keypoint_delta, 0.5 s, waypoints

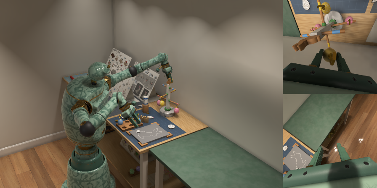R -24 1053 1769, 59 80 -15, -25 1 -97, 46. L 248 1075 2535, 33 94 -9, -31 20 93, 42. Base. Camera 1368, 0 43 90, 100 0 0

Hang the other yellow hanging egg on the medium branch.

R500501500 L500500502482505485497502502 B500500500
